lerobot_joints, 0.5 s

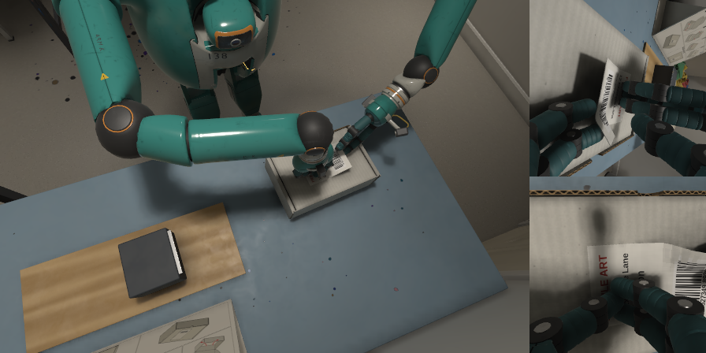R joints 88 28 -71 81 87 -76 -18, 479 56 89, 1 23 -97, 4 97 23, 0, tips 0 -4 143, 12 2 146, -12 2 145. L joints 106 71 -131 106 -147 -30 44, 463 141 118, 20 -84 -50, 10 -49 87, 25, tips 0 20 146, 12 -26 147, -12 -19 147. Torso joints 479. Base. Camera 644 -191 742, -29 19 -94, 44 90 4
{"right_j1.pos": 88.0, "right_j2.pos": 28.0, "right_j3.pos": -71.1, "right_j4.pos": 81.4, "right_j5.pos": 86.8, "right_j6.pos": -75.9, "right_j7.pos": -17.8, "right_grip.pos": 0, "right_thumb_x.pos": 0.0, "right_thumb_y.pos": -3.8, "right_thumb_z.pos": 143.0, "right_index_x.pos": 11.5, "right_index_y.pos": 2.2, "right_index_z.pos": 145.7, "right_middle_x.pos": -11.5, "right_middle_y.pos": 2.4, "right_middle_z.pos": 145.4, "left_j1.pos": 105.9, "left_j2.pos": 71.5, "left_j3.pos": -130.7, "left_j4.pos": 105.8, "left_j5.pos": -146.8, "left_j6.pos": -30.1, "left_j7.pos": 44.1, "left_grip.pos": 20, "left_thumb_x.pos": 0.0, "left_thumb_y.pos": 19.9, "left_thumb_z.pos": 145.5, "left_index_x.pos": 11.5, "left_index_y.pos": -25.9, "left_index_z.pos": 147.0, "left_middle_x.pos": -11.5, "left_middle_y.pos": -18.7, "left_middle_z.pos": 146.5, "t1.pos": 479.2, "forward.pos": 0.0, "left.pos": 0.0, "turn_left.pos": 0.0}

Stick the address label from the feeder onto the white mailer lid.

{"right_j1.pos": 87.6, "right_j2.pos": 27.6, "right_j3.pos": -71.5, "right_j4.pos": 80.7, "right_j5.pos": 86.8, "right_j6.pos": -75.8, "right_j7.pos": -18.2, "right_grip.pos": 0, "right_thumb_x.pos": 0.0, "right_thumb_y.pos": 1.9, "right_thumb_z.pos": 140.4, "right_index_x.pos": 11.5, "right_index_y.pos": -3.7, "right_index_z.pos": 143.1, "right_middle_x.pos": -11.5, "right_middle_y.pos": -4.0, "right_middle_z.pos": 143.2, "left_j1.pos": 107.6, "left_j2.pos": 74.9, "left_j3.pos": -132.1, "left_j4.pos": 106.3, "left_j5.pos": -151.2, "left_j6.pos": -31.9, "left_j7.pos": 47.6, "left_grip.pos": 18, "left_thumb_x.pos": 0.0, "left_thumb_y.pos": 20.0, "left_thumb_z.pos": 145.5, "left_index_x.pos": 11.5, "left_index_y.pos": -19.8, "left_index_z.pos": 146.6, "left_middle_x.pos": -11.5, "left_middle_y.pos": -18.7, "left_middle_z.pos": 146.5, "t1.pos": 479.4, "forward.pos": 0.0, "left.pos": 0.1, "turn_left.pos": 0.0}
